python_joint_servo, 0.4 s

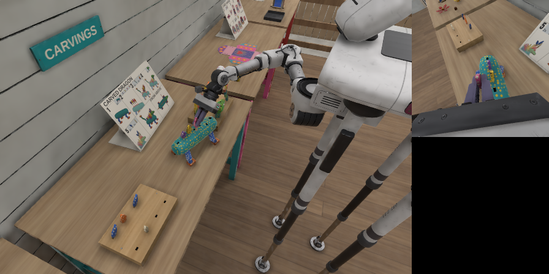R joints 67 96 -92 127 -66 44 -29, 647 135 202, 12 70 -71, 98 -17 -1, 7. Torso joints 672. Base. Camera 217 802 933, 34 -60 -72, -86 -51 2
arm.servo_j([1.165, 1.675, -1.600, 2.224, -1.148, 0.765, -0.503])
arm.gripper.move(0.007)
torso.move(0.672)
base.move(0.000, 0.000, 0.000)

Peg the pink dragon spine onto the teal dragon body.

arm.servo_j([1.167, 1.646, -1.599, 2.142, -1.116, 0.819, -0.583])
arm.gripper.move(0.000)
